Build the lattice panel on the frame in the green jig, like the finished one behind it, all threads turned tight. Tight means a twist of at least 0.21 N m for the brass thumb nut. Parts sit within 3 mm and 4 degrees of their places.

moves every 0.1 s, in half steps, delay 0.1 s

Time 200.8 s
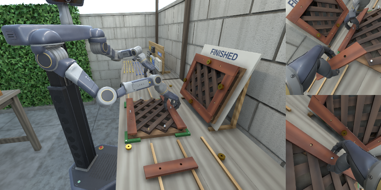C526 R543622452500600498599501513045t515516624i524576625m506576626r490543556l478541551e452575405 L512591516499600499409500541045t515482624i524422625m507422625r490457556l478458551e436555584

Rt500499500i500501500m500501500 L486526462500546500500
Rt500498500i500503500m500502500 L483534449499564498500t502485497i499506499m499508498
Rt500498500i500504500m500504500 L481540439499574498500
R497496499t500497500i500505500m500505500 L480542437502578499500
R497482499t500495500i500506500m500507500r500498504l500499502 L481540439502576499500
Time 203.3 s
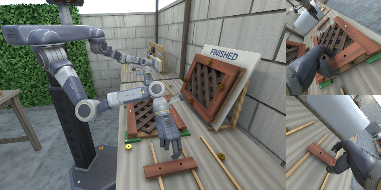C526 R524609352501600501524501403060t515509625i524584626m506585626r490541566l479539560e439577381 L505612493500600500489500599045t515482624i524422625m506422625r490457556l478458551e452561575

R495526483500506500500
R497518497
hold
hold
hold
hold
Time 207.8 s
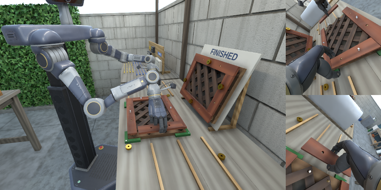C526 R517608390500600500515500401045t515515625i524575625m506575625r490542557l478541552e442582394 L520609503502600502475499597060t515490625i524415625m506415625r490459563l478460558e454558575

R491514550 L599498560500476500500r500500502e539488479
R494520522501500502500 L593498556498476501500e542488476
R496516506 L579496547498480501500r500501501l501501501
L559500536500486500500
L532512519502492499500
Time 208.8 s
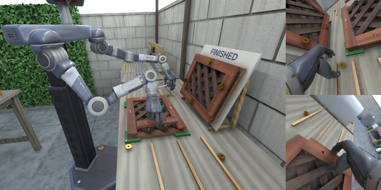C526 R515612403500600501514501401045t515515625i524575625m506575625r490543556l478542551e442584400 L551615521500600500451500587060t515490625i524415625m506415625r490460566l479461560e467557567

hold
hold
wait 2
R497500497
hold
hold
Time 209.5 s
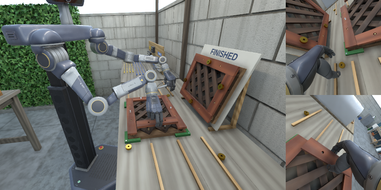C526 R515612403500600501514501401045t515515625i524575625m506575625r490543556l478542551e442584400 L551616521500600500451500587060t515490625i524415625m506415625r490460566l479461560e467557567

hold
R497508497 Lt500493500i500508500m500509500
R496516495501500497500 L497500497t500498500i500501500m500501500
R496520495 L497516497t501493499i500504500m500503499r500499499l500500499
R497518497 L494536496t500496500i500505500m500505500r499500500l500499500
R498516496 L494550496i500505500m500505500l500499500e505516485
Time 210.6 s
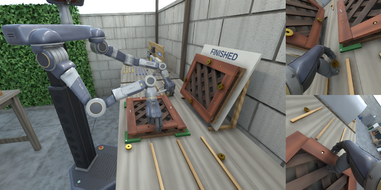C526 R515619403501600501514501401045t515515625i524575625m506575625r490543556l478542551e439586400 L550630520500600500451500587038t515479624i524426625m506425625r490460566l479461559e467563563

L497498499l501500501
Li500499500
Lt500496500i500504500m500504500
R499504498499500503500 Lt500495500i500505500m500505500
R500510500500500504500 Lt500495500i500505500m500505500
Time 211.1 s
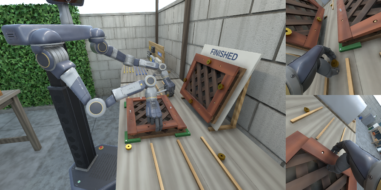C526 R515619402501600501514501401045t515515625i524575625m506575625r490543556l478542551e439586400 L550631521500600500451500587035t515478624i524428625m506428625r490460567l479461559e467563562

R498512501501500506500 Lt500496500i500505500m500505500
R497510499500502504500 Lt500496500i500505500m500505500
R499506498499502503500 Lt500496500
Lt500497499i500501499m500501499r500500499
R497498499 Lt500492498i499503499m500503499r500500497l500500498
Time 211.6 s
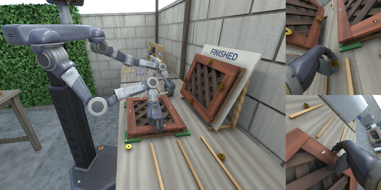C526 R515622403496600501513501401045t515515625i524575625m506575625r490543556l478542551e441585401 L550631521500600500451500587025t515474625i524434626m506434626r490460567l479461559e467563562

Lt501488497i499505499m500505498
Rt501512499i499495500m500494499 L497496499i499505499r500500497l501500497
Rt500504500i500498500m500498500 L497486499t501488497i499507498m500507498r500500497
Rt500499500i500501500m500501500 L497472499t501488497r500500497l501500498
Rt500498500i500502500m500502500 L497452499r500500497l500500498
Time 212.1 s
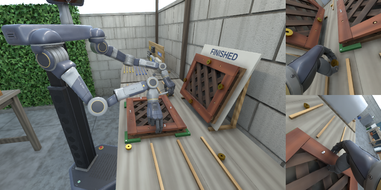C526 R515622403496600501513501401047t515514625i524576626m506576626r490543556l478542551e441585401 L550629521500600500451500587022t515472624i523435625m507434625r490460562l479461556e466563563

Rt500497500i500503500m500503500 L497436497r500500497l500500498
Rt500496500i500504500m500504500 L488424488501500502500e501464523
R497496499t500495500i500507500m500507500r500500503l501498502e506496493 L475420476501502502500t501486496m499507497r500499497l500499498e498462527
R497482497500498500500t500498500r500499504l500499503 L453440455500508500500l500499498e488478523
R494466496500496500500r500498507l500499504 L435466434500510500500e483494516
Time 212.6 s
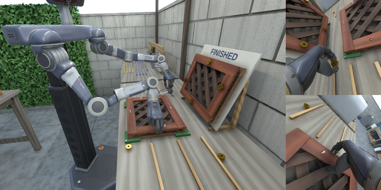C526 R515621403496600500513501401058t515509625i524582626m506582626r490542557l478541552e441585400 L547611517500600500452500588022t515472624i523435625m506435625r491459558l479460553e465556569

R485448491502484499500r500499504l500499503 L423486420500510500500r499499498l500499499e483504511
R476438484502466499500r500500504l501497504 L416496414500512500500e487510505
R462456477502448499500r500500502l501498503 L415498412498514501500e494508501
R453480470502434499500r500500502l501499503 L415498412498514501500e501504497
R447494468502428499500r500500502 L413498413500512500500r500498499l500499499
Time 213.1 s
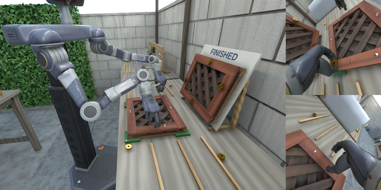C526 R509609399497600501543502410060t515509625i524584626m506584626r490541564l479538558e435587394 L525608495500600500463500593022t515472624i523435625m506435625r490458556l478459552e461556572

R447498468501426497500r500500502 L413498413500512500500
R450498469501424497500r500499501l500501501 L416498414500512500500
R450500469502424499500 L416500414500512500500e528506473
R447500468502426499500 L417500416498512501500e532506467
R447500466501426497500 L417498416498514501500
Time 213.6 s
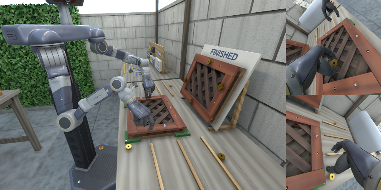C526 R495608390498600501592502460060t515509625i524584626m506584626r490540566l479539559e408597392 L502608471500600500474500597022t515472624i523435625m506435625r490457556l478458551e465558568

R448500465499424498500 L416498414500514500500
R449500467499424498500 L418500415500512500500
R450500469499428498500e484492472 L424502424500510500500
R453500472499432498500 L436504436500510500500t500487497
R465510478500448500500 L456510458
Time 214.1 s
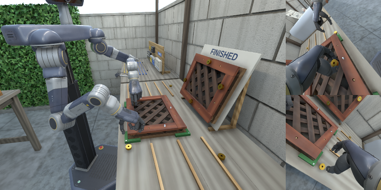C526 R481609381500600500596500529060t515509625i524584626m506584626r490540566l479539560e397599393 L480609448500600500485500599022t515472624i523435625m506435625r490457556l478458551e474563553

R477522488500466500500 L478518479498502501500
R488530497500484500500 L491516493498502501500
R495532504
R499522503
L498500501
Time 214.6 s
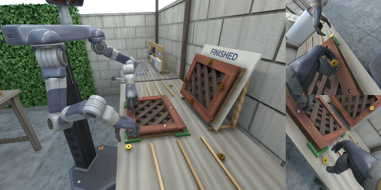C526 R477615379500600500587500549060t515509625i524584626m506584626r490540566l479539560e395599392 L475612443500600500488500599022t515472624i523435625m506435625r490457556l478458551e476566547

hold
L498498501
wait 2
R499498503 L499500503
R499498503 L500500504e503492503
R499498503
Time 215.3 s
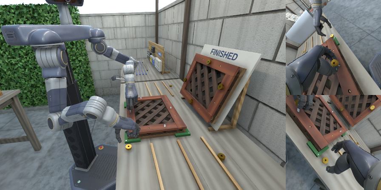C526 R477616379500600500587500549060t515509625i524584626m506584626r490540566l479539560e395599392 L475612443500600500488500599022t515472624i523435625m506435625r490457556l478458551e476566547

hold
hold
Rt500503500i500497500m500495500 L498508501502500499500
R498502501t500510500i500490500 L497516503
R498518501m500495500 L497520503
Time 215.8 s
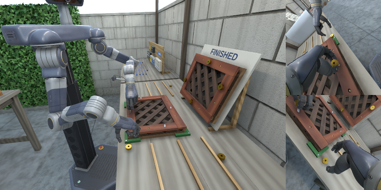C526 R478616379500600500587500549059t515509625i524584626m506583626r490540566l479539560e395599392 L476613444500600500488500599022t515472624i523435625m506435625r490457556l478458551e476566547

R496538502t500503500i500495500m500494500 L498518501
R496550502i500498500m500498500 L498510501
R498554501500498500500t500504499i499497499m500497499
R500544500t500503500i500499500m500498500
R498530501t500504499i500498499m500496499
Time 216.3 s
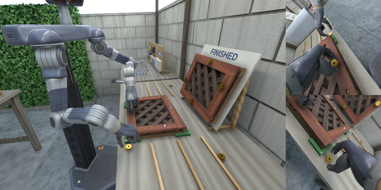C526 R477626379500600500587500549044t515517625i524574626m506577626r490540566l479539560e393600398 L475617444500600501488499599022t515472624i523435625m506435625r490457556l478458551e475567548

R499516503t500501500i500501500m500499500
R498504501t500499500
Rt500499500
hold
Rt500504500i500496500m500496500
L500500500
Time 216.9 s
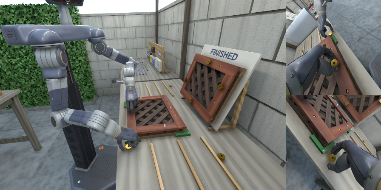C526 R477631379500600500587500549040t515519624i524574625m506574625r490540566l479539560e393601400 L475617444500600501488499599022t515472624i523435625m506435625r490457556l478458551e475567548

Rt500505500i500498500m500498500r500500499l500500499 L500502500500506500500
Rt500502500i500498500m500497500r500501500l500499500 L498502501500534500500t499487496i499507498m501505498
Rt500504500i500496500m500495500l500499500 L499502503500564500500
Rt500504500r500500501l500500501 L501500502500576500500
Rt500504500i500495500m500495500 L500500500500580500500
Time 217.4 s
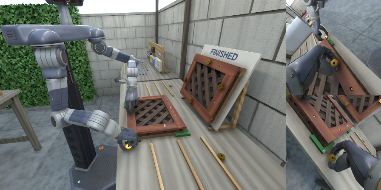C526 R477631379500600500587500549030t515524624i524569625m506569625r490541566l478539559e393601400 L475617444500600501513499599022t515471624i524435625m506435625r490457556l478458551e479562546

Rt500501500i500499500m500499500 L500500500498580501500
Rt500506499i500498500m500497499r500500498l501500498 L498500501498580501500
Rt501512497i499496499m500495498r500500497 L498500501500580500500
Rt501514496i499495498m500494497l501500497 L498498501501576502500
Rt501514496i499492498m500492497r500500497l501500497 L498498501501546502500e515488453
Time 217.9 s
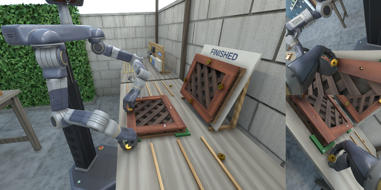C526 R477631379500600500587500549023t515528624i524566625m506566625r490540565l479539559e393601400 L475617444500600500578500563022t515471624i524435625m507435625r490457556l478458551e486558533

Rr500500497 L497498499500516500500
Rr500500497l501500497
Rr500500497
L497500499t500490498i499506499m500504499
Rr500501497l500500498 L495500498t500497500i500502500m500502500
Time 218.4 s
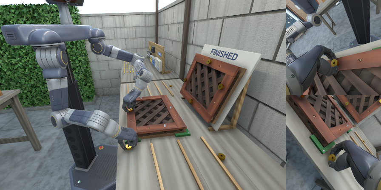C526 R477631379500600500587500549022t516528624i524565625m506566625r490540560l480539554e393600400 L475617444500600500589500545022t515472624i524435625m507435625r490457556l478458551e488557527

L491502493t500501500i500499500m500499500
L485504474500496500500t500501500i500497500m500497500
Rr499501498l500501499 L477502456500494500500t500501499i500495500m500495500
L468500459500494500500t499499499i500495500m500495500
L459500476500494500500t501499499i500494500m500494500r500502504l500502503e501502487
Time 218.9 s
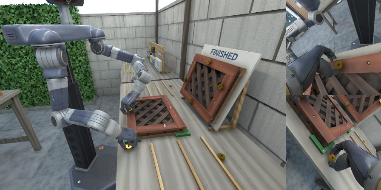C526 R478631379500600500587500549022t516528624i524565625m506566625r490541557l479540552e393600400 L473618438500600500588500548035t514482625i524431625m507432625r490457556l478458551e488557523

L461500501500492500500l500501503e498502512
Rr500502499l500501499 L470500526500492500500i500497500m500497501r500502507l501502506e494504533
L486500543500492500500t504501500r500500504l501501502e492504547
L502500551500492500500t507503500r500500502l501502503e491504551
L522504543500492500500t508509502r500500502l501501503e493502540
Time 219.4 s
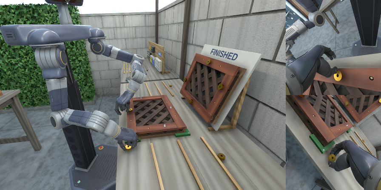C526 R477631378500600500587500549022t516528624i524565625m506566625r490543556l478541551e393600400 L466617440500600500585500553030t512471622i524426625m507426625r490459562l478460556e487558526

L539504525500492500500t505513502l500500504
L540502496500492500500t500514502r500500502l500500502
L530502472500492500500t497510501r500500502l500500501
L509500459500492500500t497502500
L492498456500492500500t496499500m500499500r500501501
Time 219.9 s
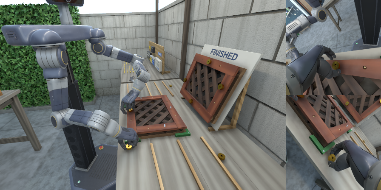C526 R478631379500600500587500549022t516528624i524565625m506566625r490543556l478541551e393601400 L474618441500600500581500559045t518487625i524426625m507426626r490459565l479461559e487558529

L476498469500494500500t497495500r500501501
L464498487500494500500t498493500e501498493
L465500510500492500500t501493500
L472500531500492500500t503493500
L487500547500492500500t507496500
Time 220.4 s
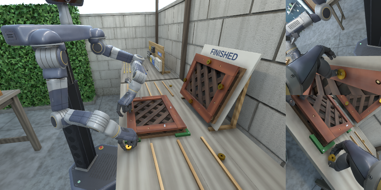C526 R477631379500600500587500549022t516528624i524565625m506565625r490543556l478541551e393601400 L468617436500600500577500564039t508480624i524426625m507425626r490460566l479461559e487558525

L504502550500492500500t509502501
R500498504 L525502539502492499500t508509502
L540504518502492499500t504513502
L539502490500492500500t499513502e507492491
L530500468500492500500t496511501
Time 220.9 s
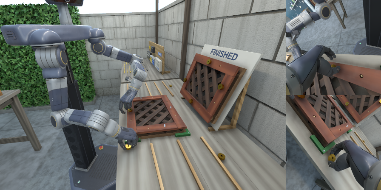C526 R477631379500600500587500549022t516528624i524565625m506566625r490543556l478541551e393601400 L471618443500600501572500569037t522478624i524426625m507425626r490460566l479461559e485559534

L512500458499494498500t493506500
L492500456499494498500t492499499
L475498472499492498500t493494499
L464498491498492501500t497491499
L464498517498494501500t500492500
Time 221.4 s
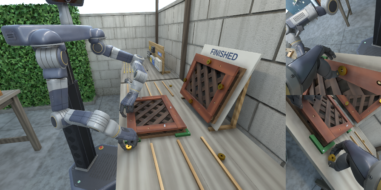C526 R478631379500600500587500549022t516528624i524565625m506566625r490543556l478541551e393601400 L472618434500600501567499574047t511488624i524426625m507425626r490460566l479461559e487559527

L472498536500494500500t504492500e493498535
L487500547502492499500t509496501e491496545
L508502549502492499500t512504502e489498546
L528504536500492500500t510511503e492498532
L542504512500492500500t505514503
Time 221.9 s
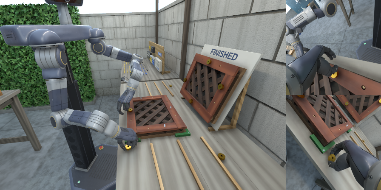C526 R477631379500600500587500549022t516528624i524565625m506566625r490543556l478541551e393601400 L468617442500600500563500578029t518469623i524426625m507425626r490460566l479461559e485559536

Rt500513496i499494498l500501500 L541502485500492500500t499514502
L530500463500492500500t495510501
L512500456499492498500t493504500
L489498459499492498500t492497499
L470498476500494500500t494492499
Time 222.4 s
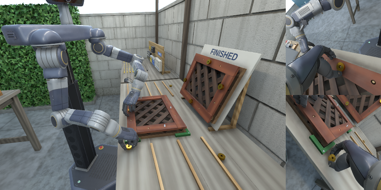C526 R478631379500600500587500549022t515528624i524565625m506565625r490543556l478542551e393601400 L475618436500600500557500582051t518492625i524426625m507425626r490460566l479461559e486559532

L462498497500494500500t497489499e501498502
L464498522500492500500t502488499e496496526
L471498540500492500500t507490500e489500541
L488500549500492500500t512497501e487500547
L509502546500492500500t512506502
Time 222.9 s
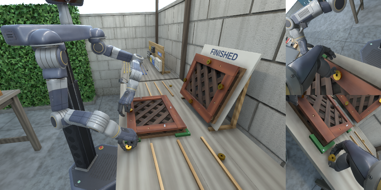C526 R477631378500600500587500549022t515528624i524565625m506565625r490543556l478542551e393600400 L468617437500600500552500585029t509470622i524426625m507425626r490460566l479461559e486558534

L531504528500492500500t508512503
L541502509502492499500t502515503
L530502500t497514502
Lt494510501
Lt493504500
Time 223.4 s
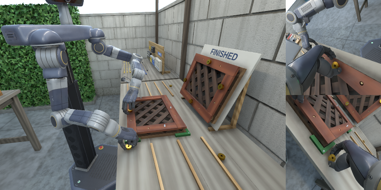C526 R478631379500600500587500549022t515528624i524565625m506565625r490543556l478542551e393601400 L474618442500600501547499588043t521484625i524426625m507425626r490460566l479461559e484558540

L498498501t495499500
L500498500t497496499
L508500483500496500500t498495499
L514500466498492501500
L504500459498492501500t499493500
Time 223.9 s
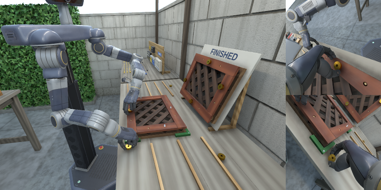C526 R477631379500600500587500549022t515528624i524565625m506565625r490543556l478542551e393601400 L476618439500600501545499589046t516487624i524426625m507425626r490460566l479461559e485558538

L489498463500492500500t500492500
L472498481500490500500t501493500e505494487
L463498500499490498500t502495500
L466500521499490498500
L472500536500492500500t505501500
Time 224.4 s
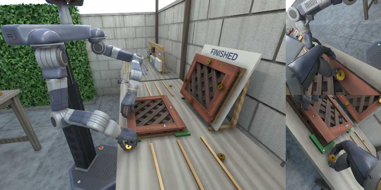C526 R477631379500600500587500549022t515528624i524565625m506565625r490543556l478542551e393600400 L472617433501600500538499593035t512475624i524426625m507425626r490460566l479461559e486558533

L490500543501492502500t505505500
L509502542500490500500t504509501
L526502526500490500500t500512501
L538502508500490500500t497512501
L540502487500490500500t495510501e508494488
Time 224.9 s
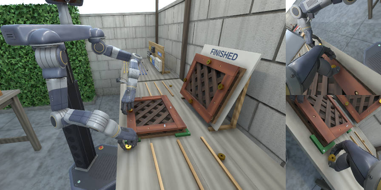C526 R477631379500600500587500549022t515528624i524565625m506565625r490543556l478542551e393600400 L472618441500600500530500595037t522478624i524426625m507425626r490460566l479461559e483559542

L537500469499492498500t492505501
L518498460499492498500t492499500
L497498462500492500500t494493500
L477498477500492500500t498493500
L467498494499490498500t501493500
